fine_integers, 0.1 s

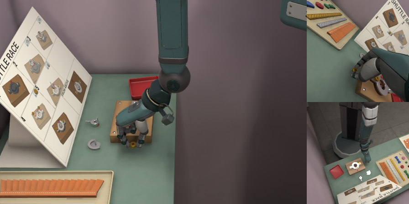R 459 277 34, 0 0 -100, 84 55 0, 6, tips 15 33 125, 16 61 125, 7 45 63. Base. Camera -212 913 861, 54 -59 -60, -75 -65 -4
45876,27681,3448,-14961,-27620,70,554,1497,3251,12457,1609,6105,12542,682,4505,6298,0,0,0

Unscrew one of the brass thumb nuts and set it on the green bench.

45886,27695,1834,-15022,-27632,45,0,1598,4385,12153,1697,5083,12217,681,4513,6297,-1,0,1
